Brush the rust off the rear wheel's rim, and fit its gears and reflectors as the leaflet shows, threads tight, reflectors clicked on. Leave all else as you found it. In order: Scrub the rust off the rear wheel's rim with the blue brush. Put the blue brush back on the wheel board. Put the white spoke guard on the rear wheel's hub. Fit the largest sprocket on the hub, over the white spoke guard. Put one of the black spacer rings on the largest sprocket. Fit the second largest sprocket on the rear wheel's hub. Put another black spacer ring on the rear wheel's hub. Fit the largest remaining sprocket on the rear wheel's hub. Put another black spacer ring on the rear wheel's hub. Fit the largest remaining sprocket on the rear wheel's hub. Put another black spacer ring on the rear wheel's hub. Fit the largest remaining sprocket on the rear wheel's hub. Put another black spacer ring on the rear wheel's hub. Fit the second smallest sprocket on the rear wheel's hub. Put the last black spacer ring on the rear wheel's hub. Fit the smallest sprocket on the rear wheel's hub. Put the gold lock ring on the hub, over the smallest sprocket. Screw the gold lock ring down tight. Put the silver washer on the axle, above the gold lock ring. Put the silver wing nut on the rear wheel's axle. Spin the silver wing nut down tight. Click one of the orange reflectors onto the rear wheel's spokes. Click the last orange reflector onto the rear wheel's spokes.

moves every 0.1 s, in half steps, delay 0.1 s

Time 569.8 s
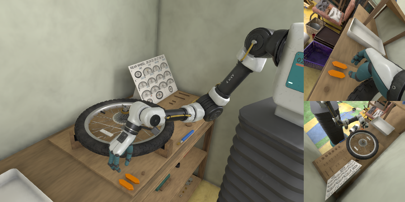C527 R480655411499600500434499425028t515526624i523568626m506569626r490541566l479539560e569611458

R518524470500480500500
R510512483498488500500
R505502494
hold
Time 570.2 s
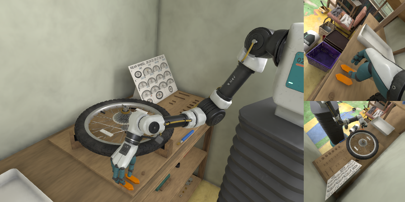C527 R483661405500600499444499417028t515526624i523568626m506569626r490541566l479539560e569612455

hold
hold
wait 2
R500510500500502500500
R500522502500504500500
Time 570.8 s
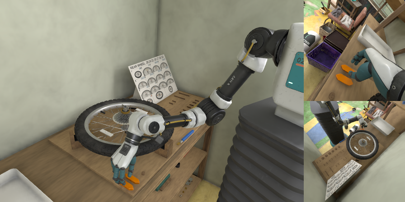C527 R483661405500600499444499417028t515526624i523568626m506569626r490541566l479539560e569612455

R500526500500504500500
R502524500
R502520500502502502500
R502516498
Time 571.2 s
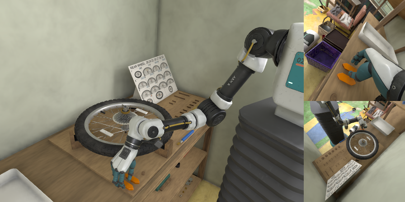C527 R483667406500600499442499418028t515526624i523568626m506569626r490541566l479539560e570612453

R502508498500500500500
hold
hold
Rt500507500i500492500m500494500
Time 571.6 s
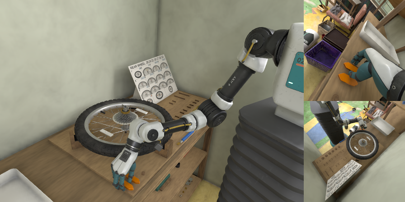C527 R483668406500600499442499419028t515525625i523568626m506569626r490541566l479539560e570612453

Rt500504499i500496499m500497499
Rt500512497i500494498m500494498r500500498l500500498
Rt501520494i499490497m500491497r500500497
R502494498t502525491i498486496m500488495l501500497
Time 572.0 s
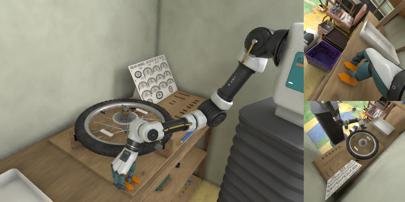C527 R483669406500600499442499419019t515531624i524564625m506565625r490541565l479539559e570612453

R502480498r500500497l501501497
R502462500m499488495r500500497
R498452504l500500498
R495446507r499500497l500500498
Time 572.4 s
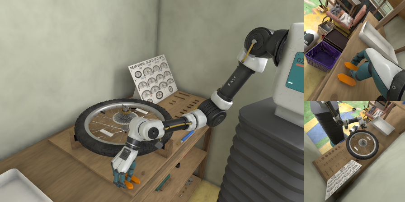C527 R483664406499600499442499419017t515532624i523563625m506563625r491541561l479540555e570612455

R486434520498502500500
R478424534496502502500t503523491r500500497l500501498
R474420549
R477426560496500500500
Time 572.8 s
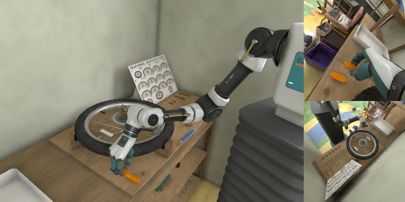C527 R479650411499600497441497419016t515532624i523563625m506563625r490540559l479540553e565608465

R476432570r500501498l500501498
R475442578498498498500
R468454583500498496500
R462466584r499501499
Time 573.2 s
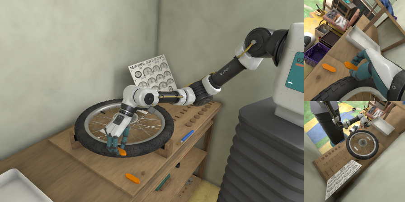C527 R473637427499600496442496419016t515532624i523563625m506563625r490541557l478541551e558596483

R458476586502500498500
R454484585504500500500
R452490585504502502500
R452494583504502502500
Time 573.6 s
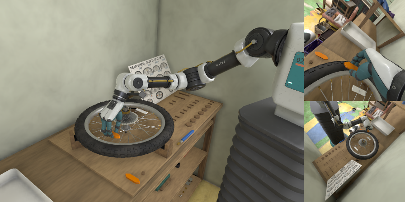C527 R464633445500600498442498419016t515532624i523563625m506563625r490542556l478541551e552585489

R456500582
R464506572502498500500
R478516548
R492522521
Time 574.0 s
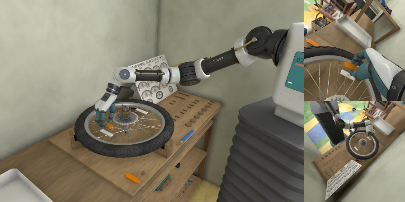C527 R454634462500600499442499419016t515532624i523563625m506563625r490542556l478541551e546581487

R500514504
hold
hold
R504496500
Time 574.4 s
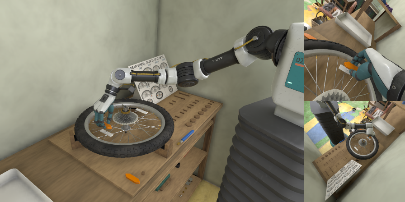C527 R454638463500600499442499419016t515532624i523563625m506563625r490542556l478541551e545582485

hold
hold
hold
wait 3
R504512500
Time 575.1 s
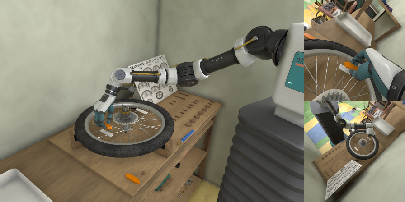C527 R454638464500600499442499419016t515532624i523563625m506563625r490542556l478541551e546582485

R506526503
R506532503500502502500
R504526502
R504518500
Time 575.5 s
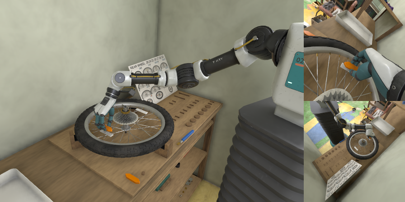C527 R454643464499600499441499419016t515532624i523563625m506563625r490542556l478541551e546584483

R504510498
R504506498
R504506498
hold
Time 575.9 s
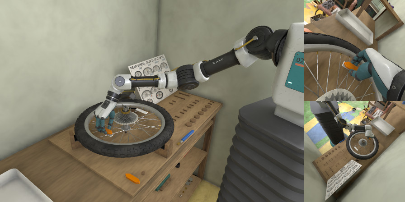C527 R454646464499600499441499419016t515532624i523563625m506563625r490542556l478541551e546585482

hold
hold
R502504500
R502508500t503522492r500501500
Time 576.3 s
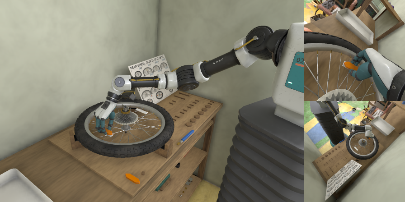C527 R454647464499600499441499419016t515532624i523563625m506563625r490542556l478541551e545585482

R504512498
R504516498
R504518500
R504522500
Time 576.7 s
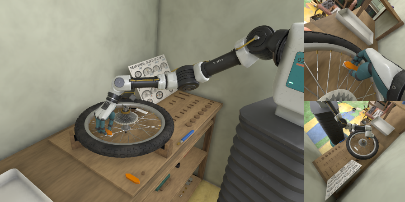C527 R454647464498600499441498419016t516532624i523563625m506563624r490543556l478541551e545585481

Rt501524491i499488496m500490496
hold
hold
R506514501
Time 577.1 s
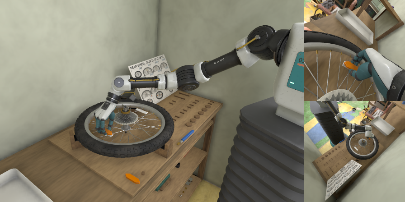C527 R454648464498600499441498419016t516532624i524562625m507563624r490543556l478541551e544585480

R506506501
R504500500
R504496498
R504490498
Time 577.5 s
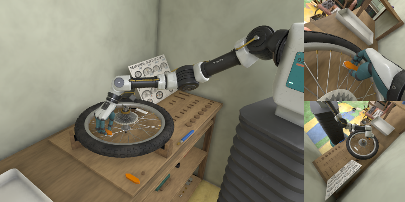C527 R454647464499600499441498419016t516532624i524563625m507563624r490543556l478541551e545585481

R504486498
hold
R504488498
hold
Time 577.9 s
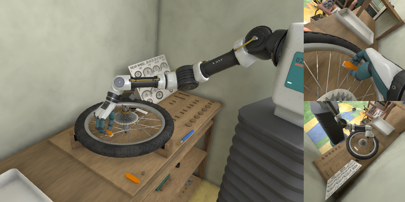C527 R454647465499600499441499419017t516532624i524563625m507564625r490543556l478541551e546585482

hold
R504492498500500500500t501518494i498490497m499491497
R504496498t500506498i499497499m500497499
Rt500499500i500501500m500501500
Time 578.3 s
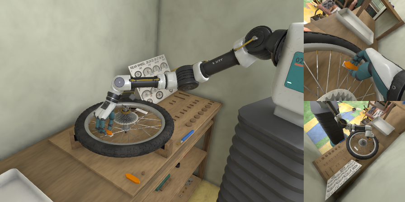C527 R454647464499600499441499419017t516531624i524563625m507564625r490543556l478541551e546585482

Rt500497500i500503500m500503500
Rt500496500i500505500m500505500
Rt500493500i500507500m500507500r500500503l500500503
Ri500504500m500504500r500499504l500499503
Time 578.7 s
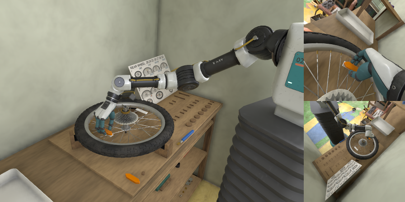C527 R454647464499600499441499419027t515527624i524569626m507569625r490543557l478541551e545585482

Rr500498507l501498506
Rt500499500r500499504
Rr500501503l500500503
Rr500500502l500500502
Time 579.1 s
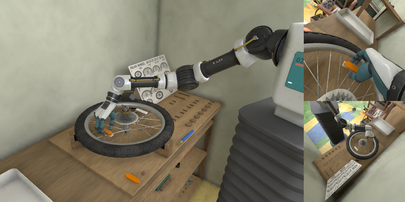C527 R454647464499600499441499419033t515523624i524571626m507571625r490542563l478540558e545585482

R504496498r500500502l500500502
hold
Rr500499501
Rr500499501
hold
R504484498r500500501
R504462498
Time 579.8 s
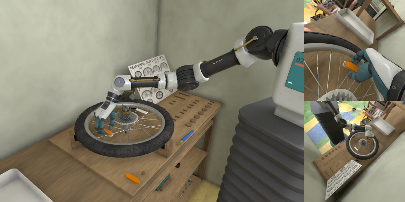C527 R454646464499600499441499419033t515523624i524571626m507571625r490540566l478539559e546584483

R512452485
R529460459498502498500
R548474431496504496500
R560486416496504496500
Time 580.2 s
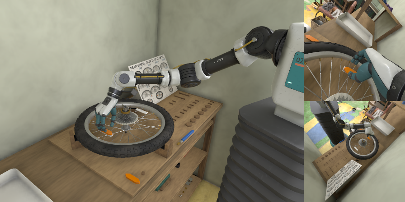C527 R459639457501600498440499420033t515523624i524571626m507571625r490540566l478539559e551584489

R567496411
R569500409498500498500
R569502411500498500500
R569506411502500504500
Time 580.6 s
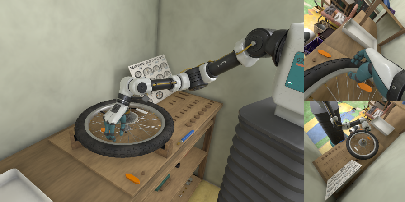C527 R473639438501600498439499420033t515523624i524571626m507571625r490540566l478539559e559591490

R565522411501502506500
R553546420501500506500
R542566428502498504500
R533576441502496500500
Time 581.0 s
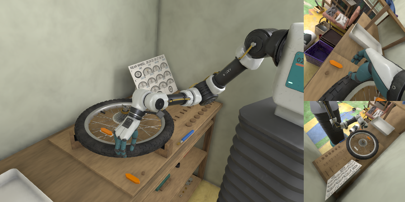C527 R485648421497600499439497421033t515523624i524571626m507571625r490540566l478539559e570606477

R528572453500494498500
R520554468500494496500
R512530481500496498500
hold
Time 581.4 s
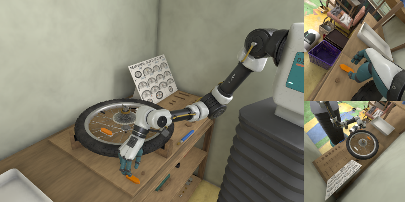C527 R489660414499600499442499418033t515523624i524571626m507571625r490540566l478539559e575612466

R504500498
hold
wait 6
R500498500
R498498500
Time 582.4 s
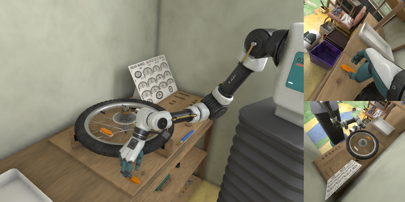C527 R489660414499600499442499418033t515523624i524571626m507571625r490540566l478539559e575612466

hold
hold
hold
R502508498
R502522500
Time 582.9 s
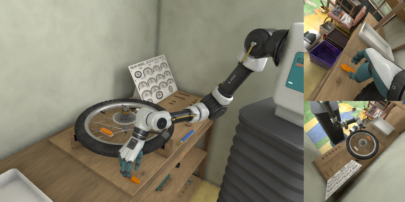C527 R489661414499600499442499418033t515523624i524571626m507571625r490540566l478539559e575612466

R502526500
R500524500
R500520500
R500516500
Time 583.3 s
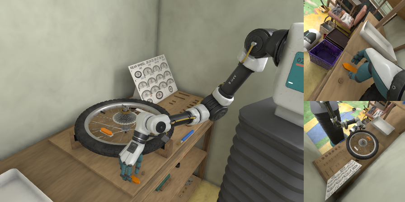C527 R489667414500600499442499418033t515523624i524571626m507571625r490540566l478539559e575612464

R502508498
R502502498
hold
Rt500505500i500493500m499494500
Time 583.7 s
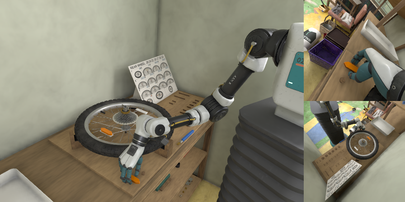C527 R489669414499600499442499418033t515523624i524571626m507571625r490540566l478539559e575612464

Rt500511500i500487500m499488500
Ri500487500m500488500
Rt500511500i500493499m500495500
Rt500505499i499497499m500499499
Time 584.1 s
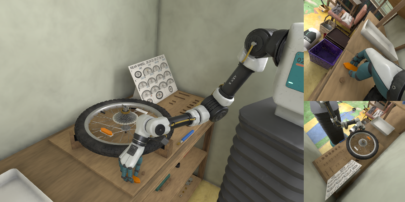C527 R489668414499600499442499418018t515528625i525561626m507562626r490540566l478539559e575612464

Rt501515495i498493497m499495497r500500497l501500498
Rt502523490i497488495m499490494
Rt502525490i498487495m499489495r500500497l501500497
R500494498t503526491i498485495m500488495r500500497
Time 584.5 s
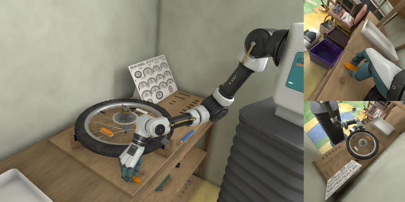C527 R489669415499600499442499418017t515530624i524561626m506562625r490540563l479540557e575612464

R502478498l500500498
R502462498r500500497l500500498
R502450502m499488495r500500497l500501498
R503442508502498498500
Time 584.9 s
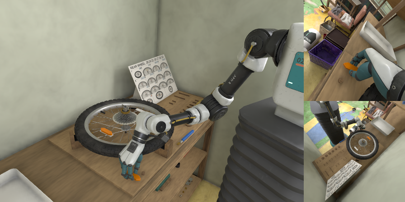C527 R489662415499600499442499418016t515530624i525560626m507562625r490540560l479540554e575612466

R506426519r500501497l500501498
R506414533
R504410549502498500500
R501412559502496500500t503526490r500501498l500501498
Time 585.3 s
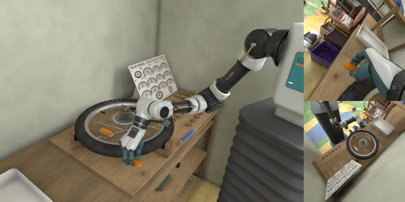C527 R490646422499600500443500418016t515530624i525560626m506561625r490541557l478541552e572605481

R493424566500492500500
R482438572498490498500
R462466572498488498500r499502499
R448492569498488500500
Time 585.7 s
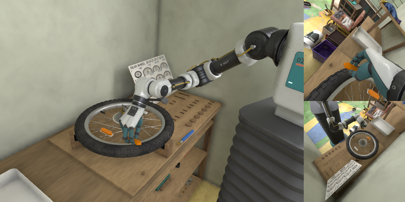C527 R486634437500600500449500414016t515530624i525560626m506562625r490542556l478542551e563582502

R452508551498488500500
R468512533498490500500
R484508514
hold
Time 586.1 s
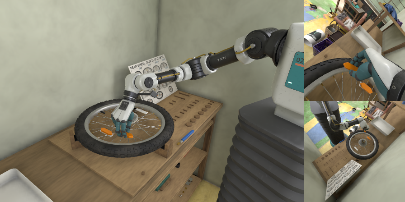C527 R478636445500600498455499411016t515530624i525560626m506562625r490543555l478542551e559580501

hold
hold
B500500496
B500500483
